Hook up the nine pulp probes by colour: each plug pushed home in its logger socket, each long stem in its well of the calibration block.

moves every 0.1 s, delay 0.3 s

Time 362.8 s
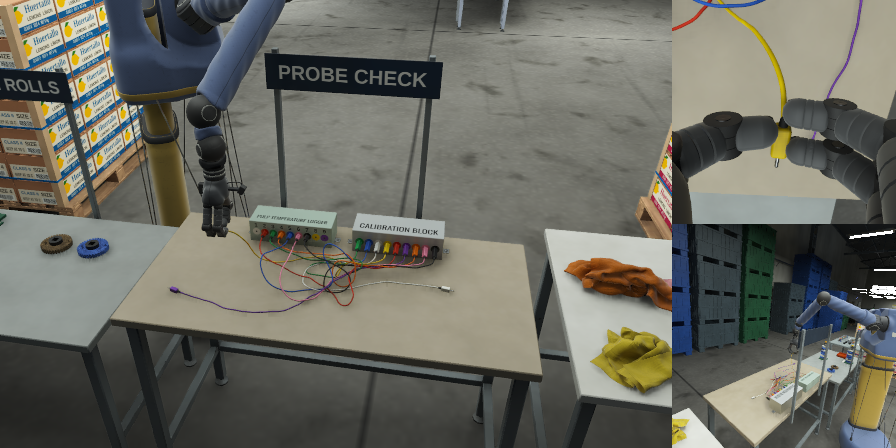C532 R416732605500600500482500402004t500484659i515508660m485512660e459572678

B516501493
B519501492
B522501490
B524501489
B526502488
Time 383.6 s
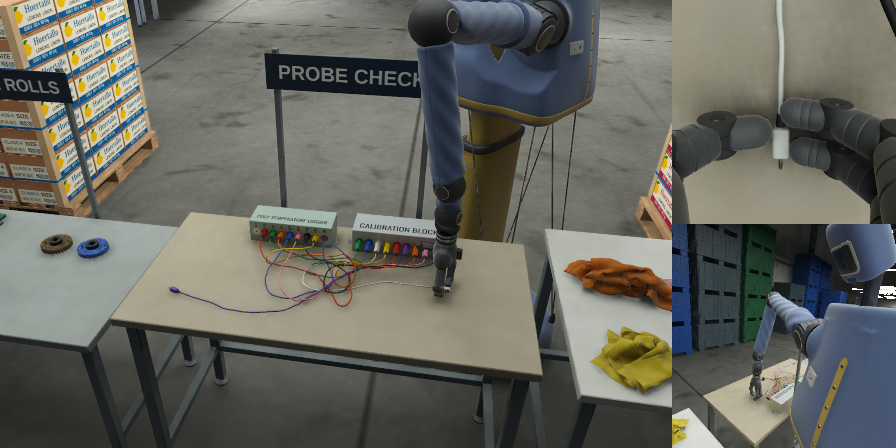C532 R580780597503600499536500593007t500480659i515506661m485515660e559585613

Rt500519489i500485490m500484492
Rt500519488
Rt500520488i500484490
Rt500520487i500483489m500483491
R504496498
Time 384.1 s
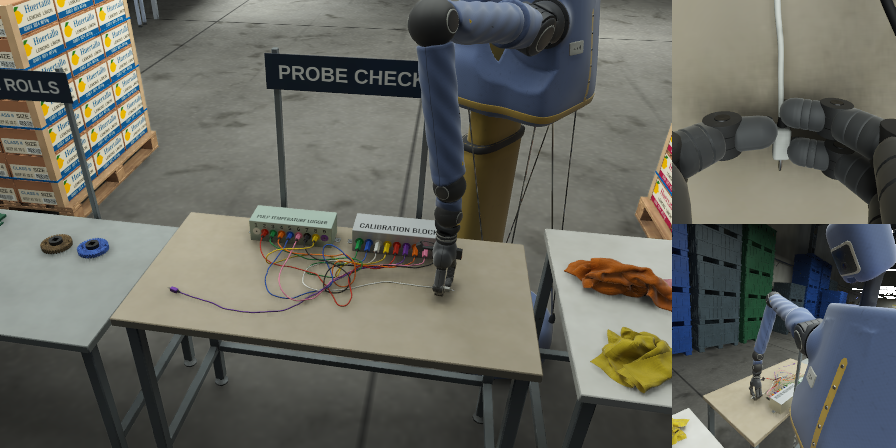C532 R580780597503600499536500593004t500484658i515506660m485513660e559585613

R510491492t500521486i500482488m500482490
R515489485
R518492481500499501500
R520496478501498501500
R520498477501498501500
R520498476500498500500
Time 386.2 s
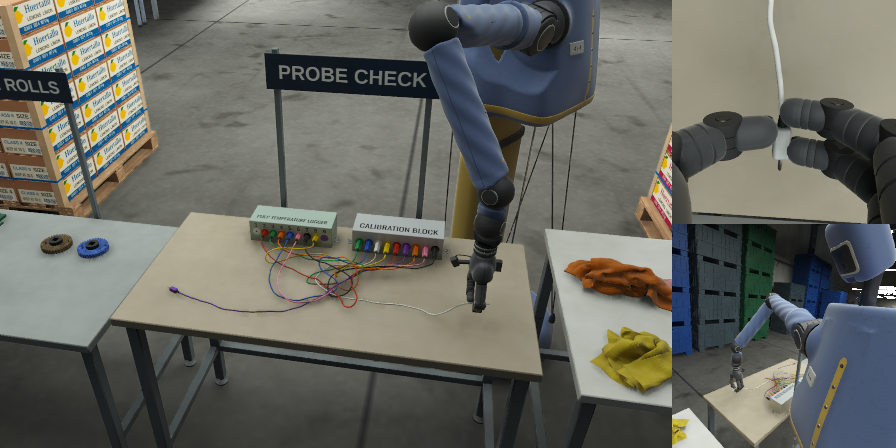C532 R592762563500600500511500599003t500484659i515507661m485513660e562578613

R461466504501488500500
R469472504501491500500
R480482503500495500500
R492492502
hold
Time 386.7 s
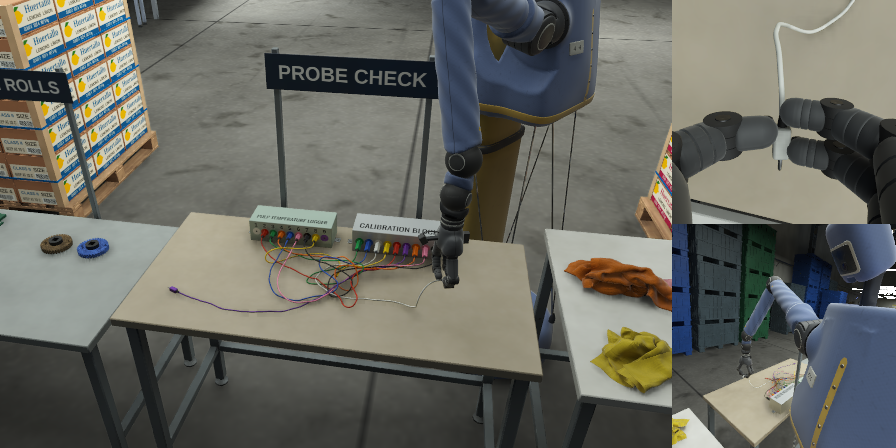C532 R570743565500600500488500599003t500484659i515507661m485513660e568556618

R500498501500500500500
hold
B499500500
B496499501
B492498503
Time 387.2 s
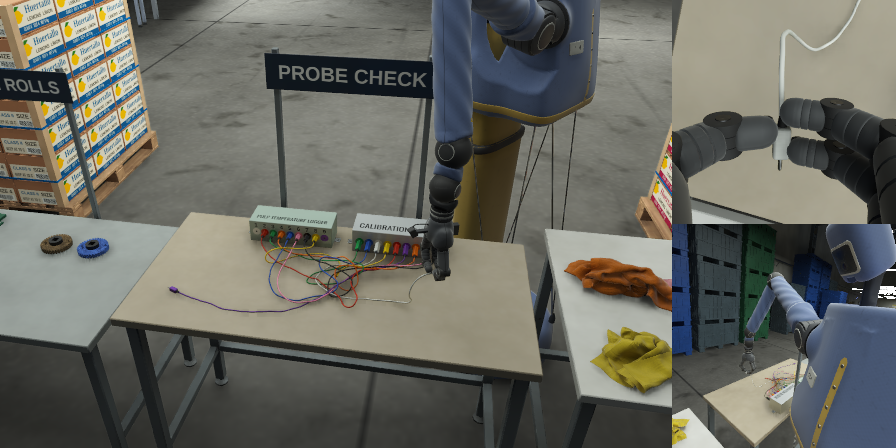C532 R566740565500600500485500599003t500484659i515507661m485513660e568554619

B487497505
B483495506
B479494508
R500499502 B475494510
B470493511
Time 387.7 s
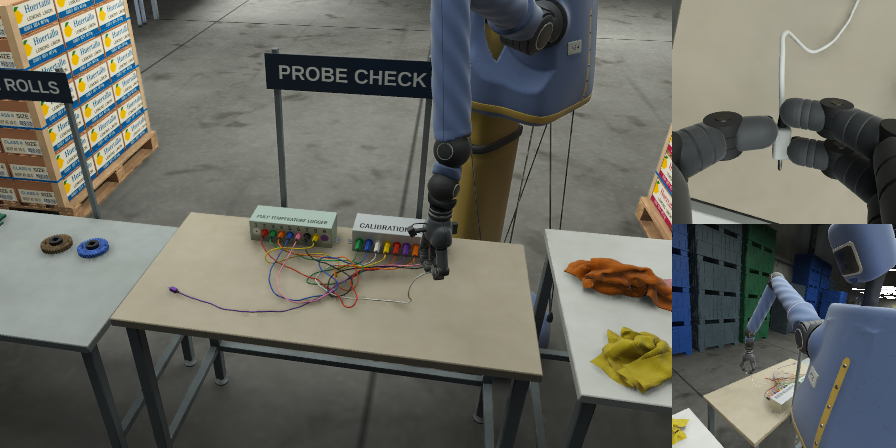C532 R565740566500600500484500599003t500484659i515507661m485513660e565554621

B466491512
B463490514
B459489515
B455488516
B452487517
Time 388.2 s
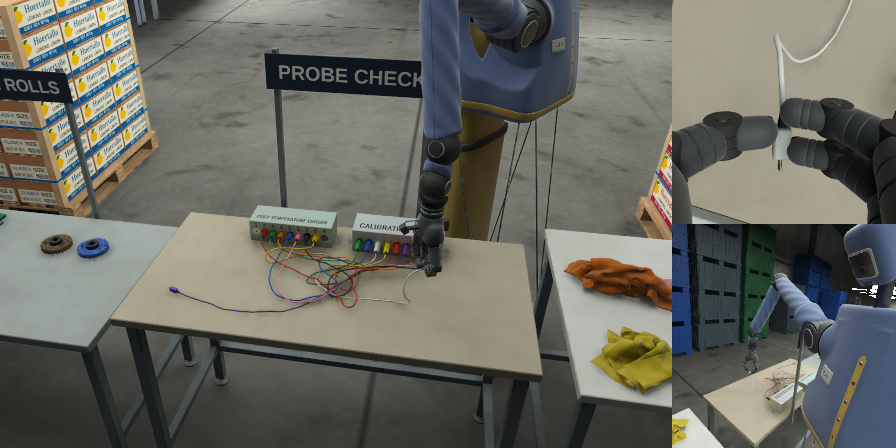C532 R560740571500600500480500598003t500484659i515507661m485513660e557554625

B449486519
B446485520
B443485521
B440484522
B438483523
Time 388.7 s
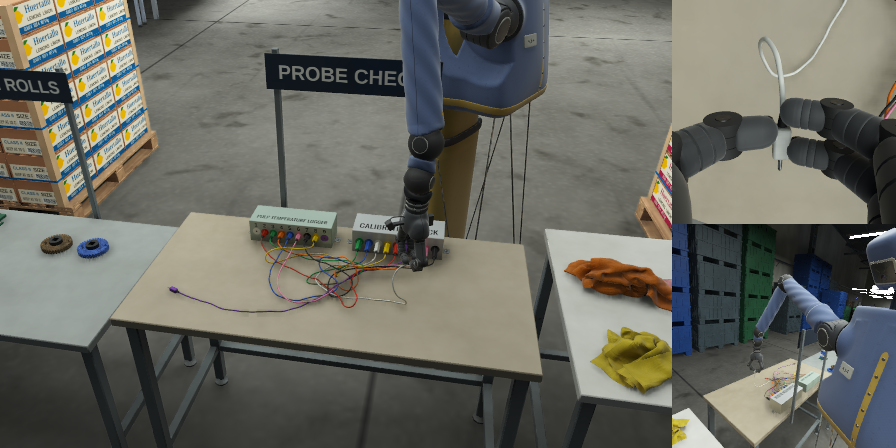C532 R550740577500600500473500596003t500484659i515507661m485513660e543554631

B436482523
B433482524
B431481525
B431481526
B430481526
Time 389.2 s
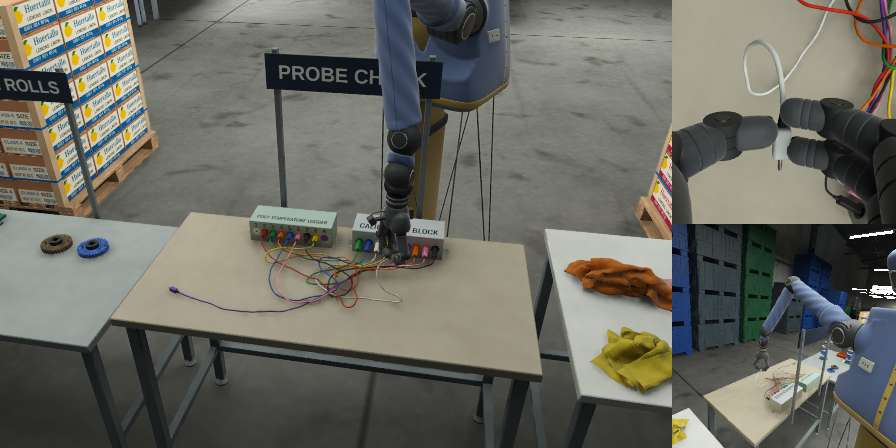C532 R537740584500600500465500594003t500484659i515507661m485513660e525555638

B428480526
B427480527
B427480527
B428480526
B428480526
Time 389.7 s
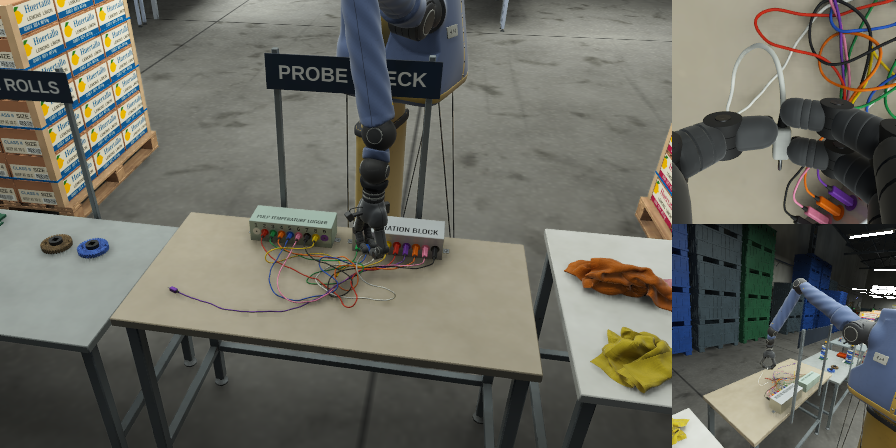C532 R521740591500600500456500590003t500484659i515507661m485513660e504555643

B428480527
B428480527
B429480526
B430481525
B432482525
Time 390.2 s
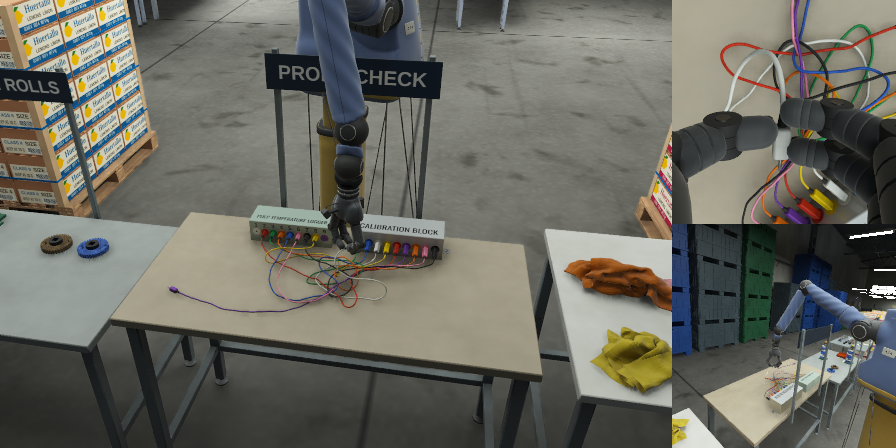C532 R505740596500600500447500585003t500484659i515507661m485513660e483555646

B434482525
B436482524
B437483523
B440484522
B442484521
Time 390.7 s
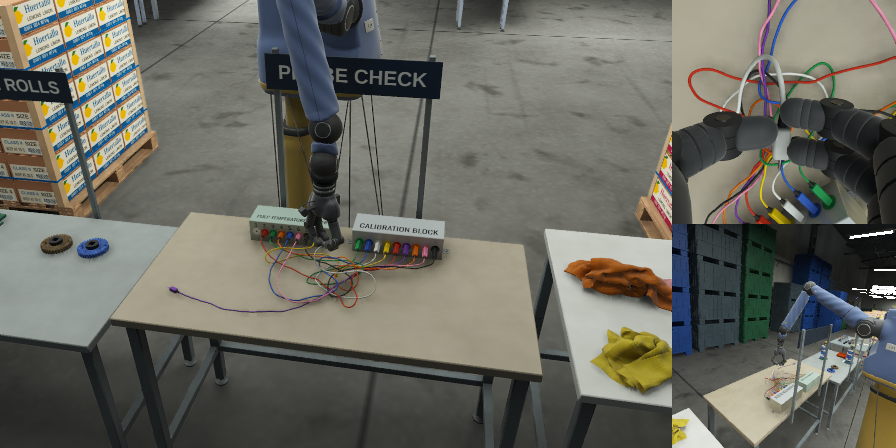C532 R489740600500600500439500579003t500484659i515507661m485513660e462555647

B445485520
B448486519
B452487518
B455488517
B458489515
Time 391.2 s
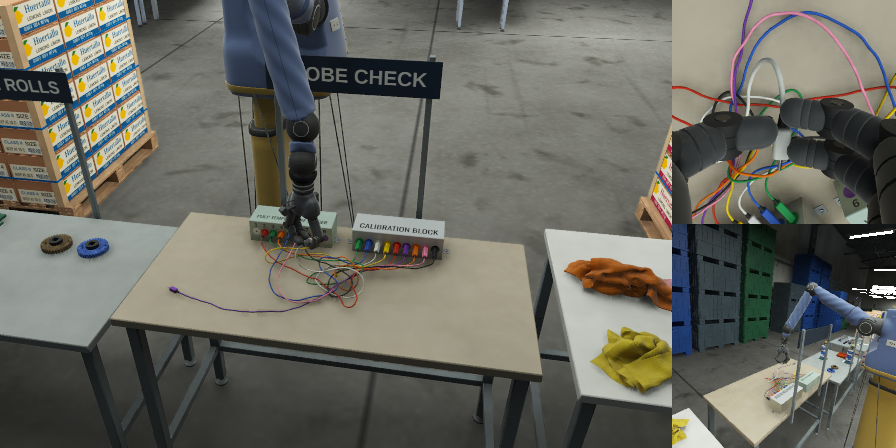C532 R475740601500600500433500574003t500484659i515507661m485513660e445555647

B462490513
B466491512
B470492511
B474493510
B478494508
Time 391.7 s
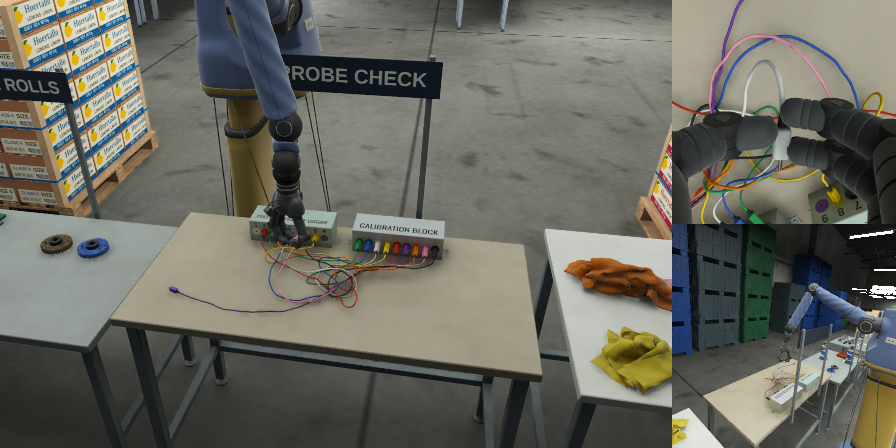C532 R464740602500600500429500570003t500484659i515507661m485513660e433555646

B483495506
B487497505
B491498504
hold
R500498501
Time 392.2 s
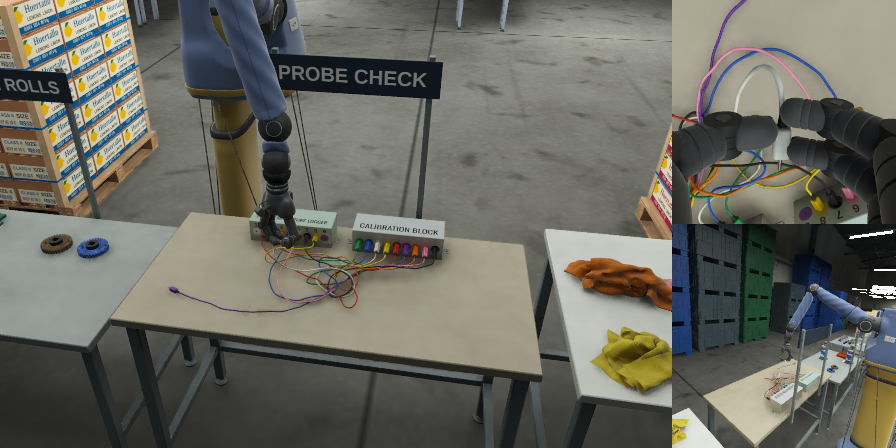C532 R459740602500600500427500568003t500484659i515507661m485513660e426554645

hold
hold
hold
hold
R492503513498497497500
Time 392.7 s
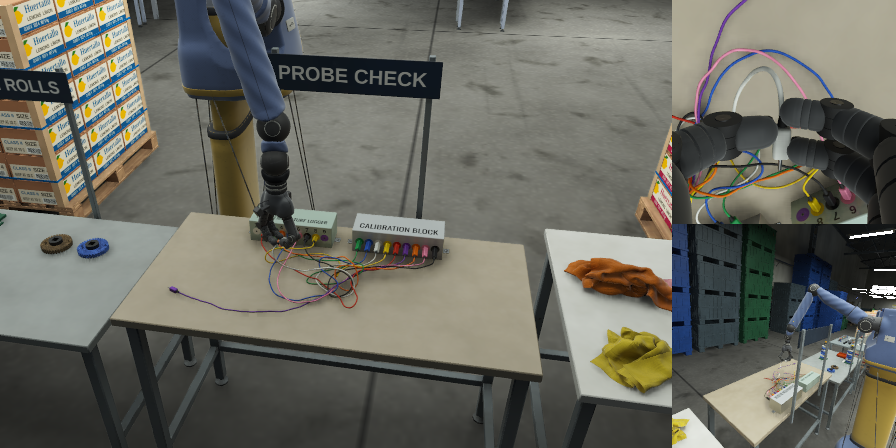C532 R459740602500600500426500568003t500484659i515507661m485513660e426555645

R486508526496494493500
R480513536494491490500
R477515542493489488500
R475518545493489488500
R475518545493489488500
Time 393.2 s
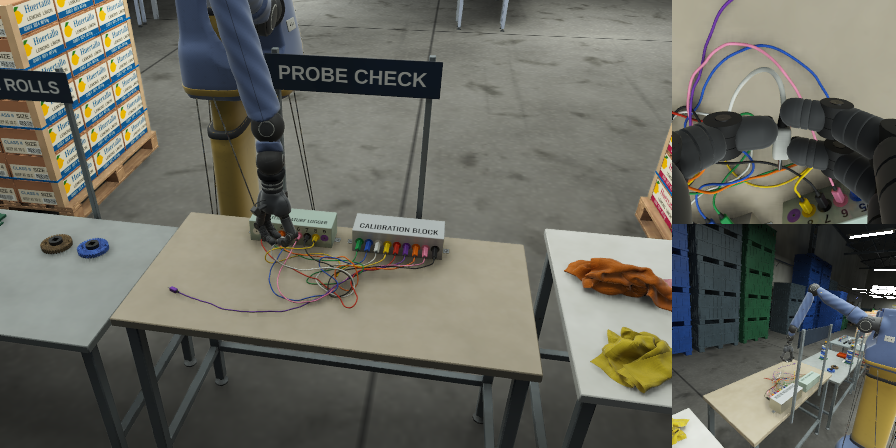C532 R455743608507600496423508563003t500484659i515507661m485513660e422553645

R475519545494489487500
R475519545494488487500
R475521542493488487500
R476524539494489487500
R478529535495489487500
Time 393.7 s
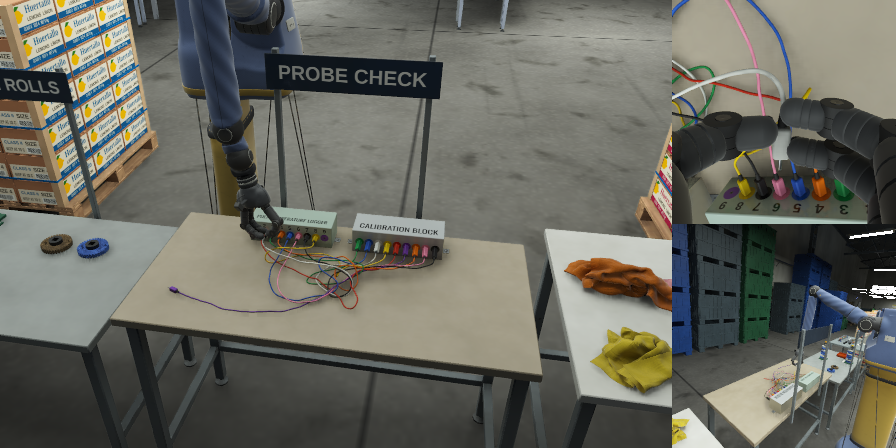C532 R443753632530595487416532543003t500484659i515507661m485513660e413563642

R480532531495489487500
R483530523496491488500
R488524516497493491500
R494514509498496495500
hold
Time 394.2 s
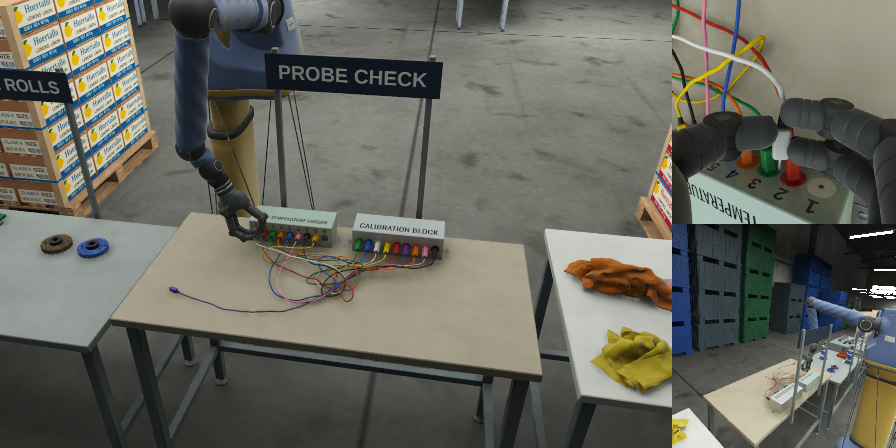C532 R433768650553584487419555522003t500484659i515507661m485513660e408595634

hold
hold
hold
R499497506499499500500
R500495512
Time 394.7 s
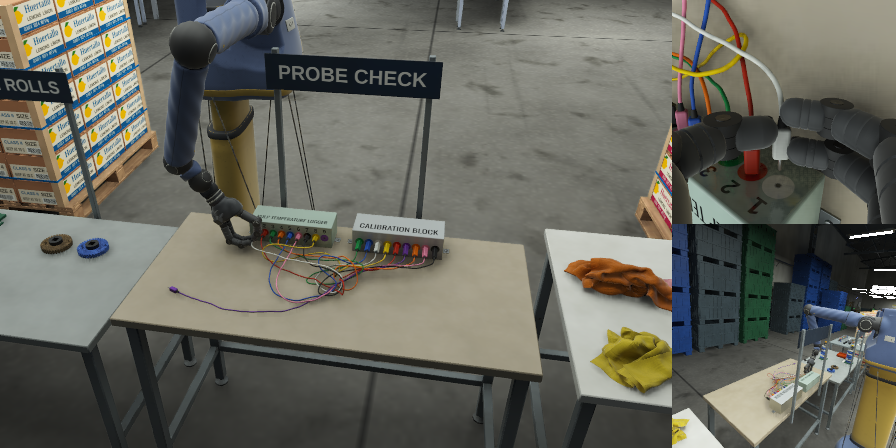C532 R430773653559580488422560517003t500484659i515507661m485513660e407603633

R501496512
R501498510
R501499508
R501499508
R500498507
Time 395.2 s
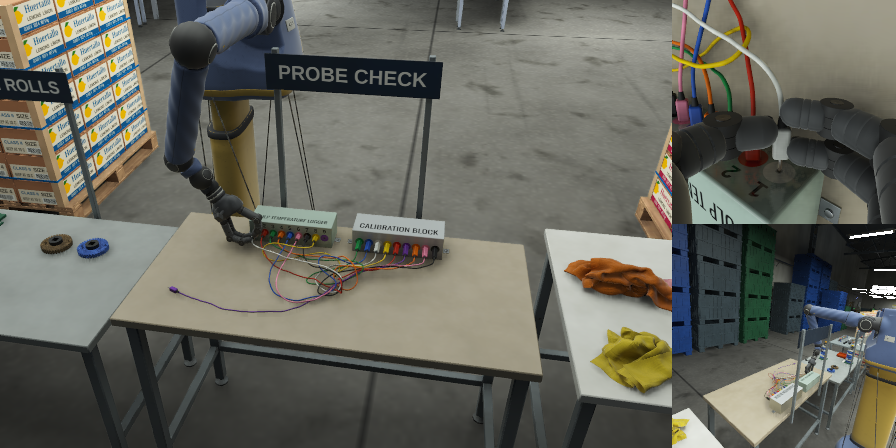C532 R431772656559580487422560515003t500484659i515507661m485513660e407604633

hold
hold
R500499507
R501499510
R501499512
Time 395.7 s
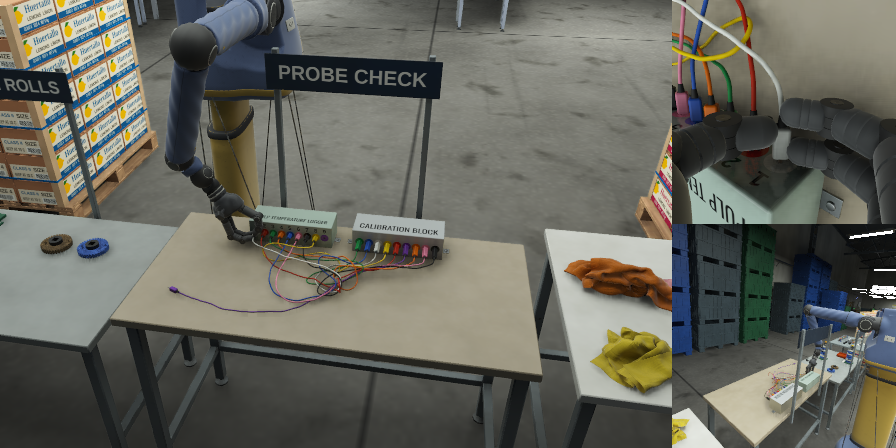C532 R431772658559580487422561515003t500484659i515507661m485513660e407604633

R501499512
R501499510
hold
hold
R500499506t500519488i500485490m500485491
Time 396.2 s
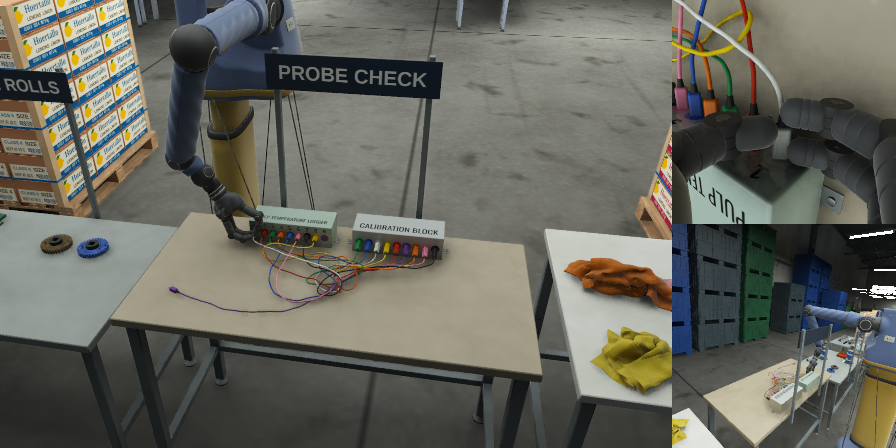C532 R431772659559580487422561515003t500484659i515507661m485513660e407605633

R500499503t500509495i500497495m500494496
R500499502500500501500t500497499i500511499m500505499
Rt500492500i500514499m500509500
Rt500491501i500516500m500509500
Rt500493501i500510501m500508501
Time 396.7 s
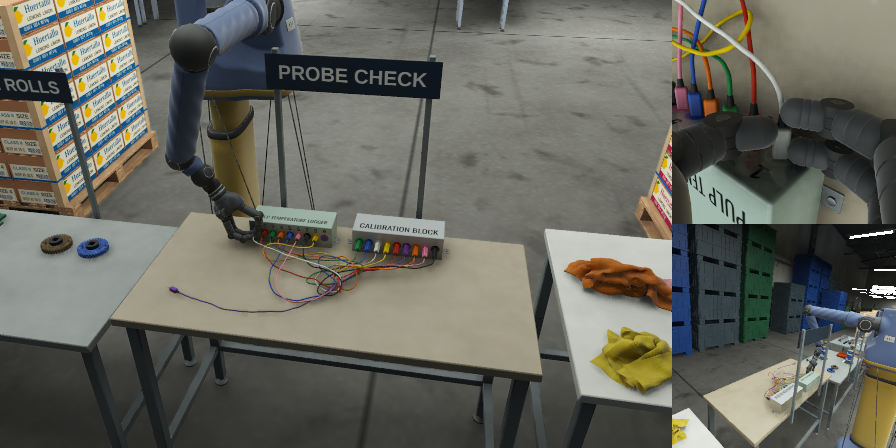C532 R431772659559580487422560515005t500484658i515509660m485515660e407604633

Rt500498500i500504500m500507500
R498498501m500506501
R494490499
R489481495500499500500
R486478490500496502500m500499500
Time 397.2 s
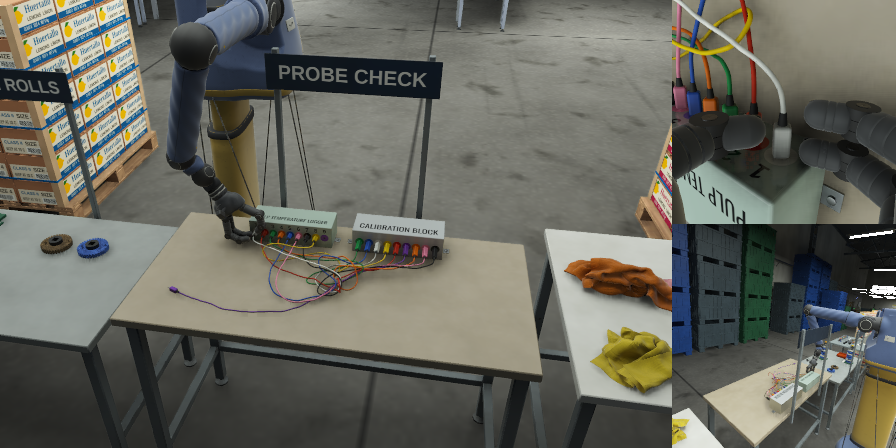C532 R431772659559580488421560515025t500476658i515523660m485524660e407604633

R484480486500492504500m500497500
R482481481501488506500m500496500
R480481477501485507500
R479482474500483508500
R479485474500483509500
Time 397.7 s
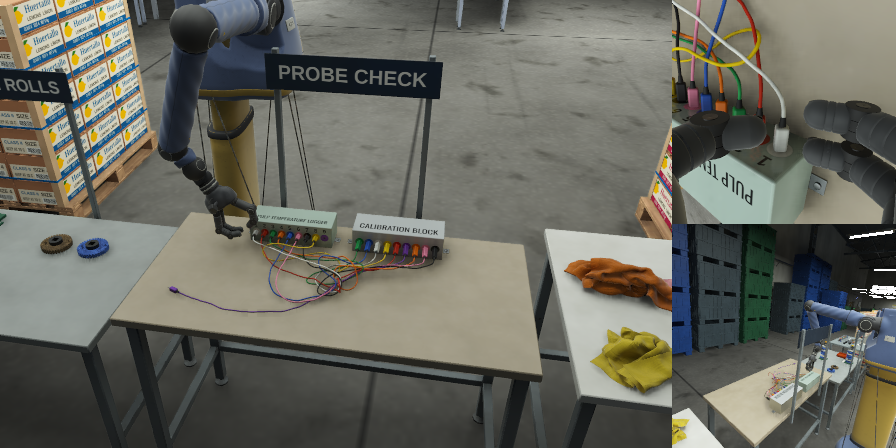C532 R423762653555583494417555506025t500476658i515523660m485524660e409589635

R478490474499483509500
R478494474498483508500
R477499474497483508500
R477502473496483508500
R477504473496484508500
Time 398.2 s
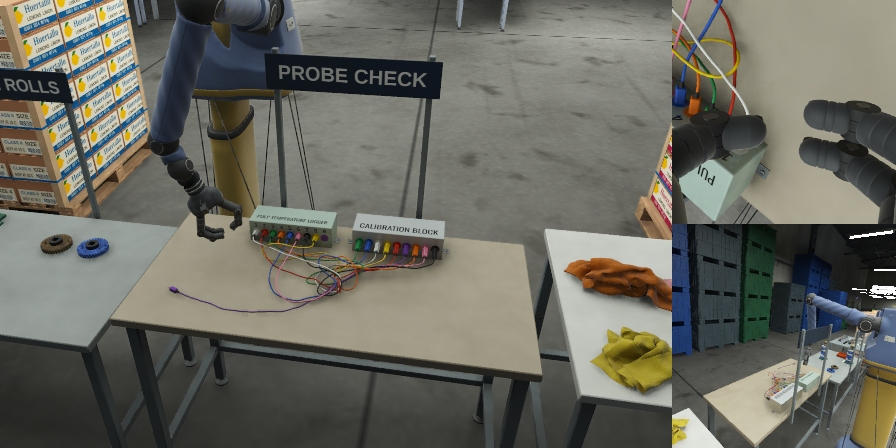C532 R411757639542591508412542478024t500476658i515523660m485522660e415575637

R477504473495484508500
R476505473495483508500
R476505474495483508500
R477505474495484508500
R476505474495484508500
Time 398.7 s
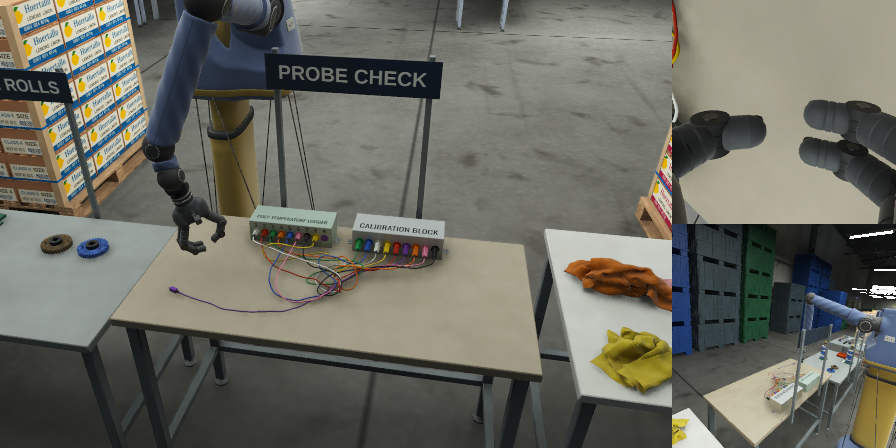C532 R398760623525596511419527448024t500476658i515523660m485522660e419576637

R477505474495484508500
R476505474495484508500
R477505474495483508500
R477505475495484508500
R481504479495487507500
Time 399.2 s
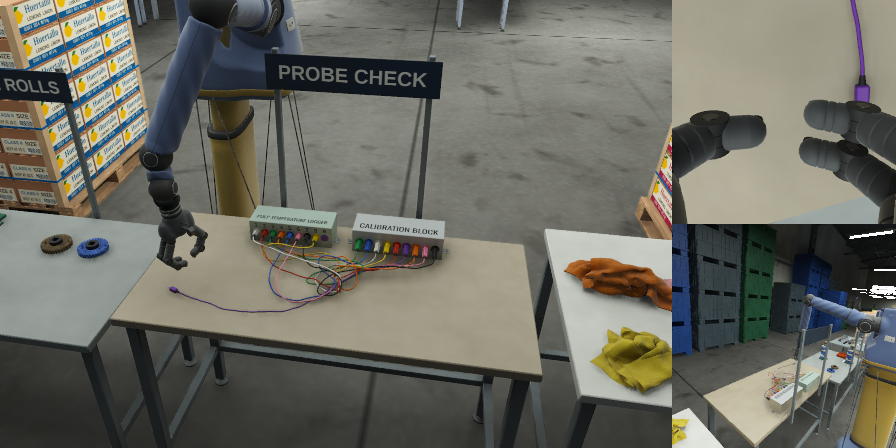C532 R385763608509599508436512424024t500476658i515523660m485522660e422580635

R486502485496490505500
R492500493498495503500
hold
hold
R500499501499500500500
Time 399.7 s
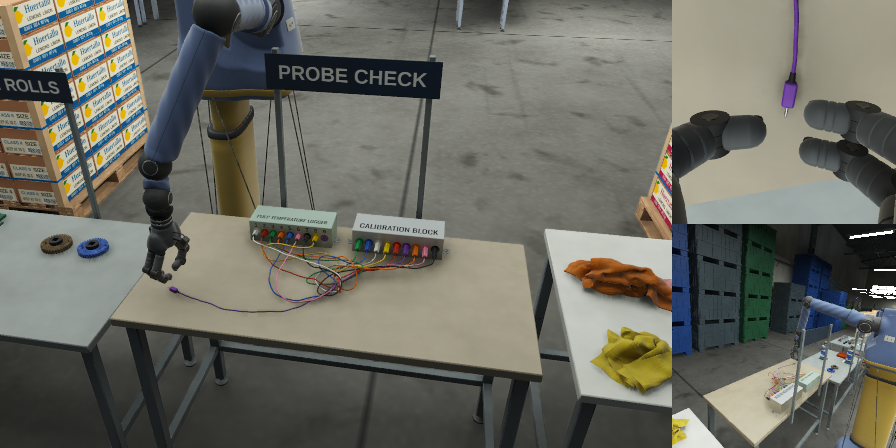C532 R375766598497600503453501412024t500476658i515523660m485522660e424584634

R500499501
hold
R501500501
R505511498500504500500
R509521495500508500500
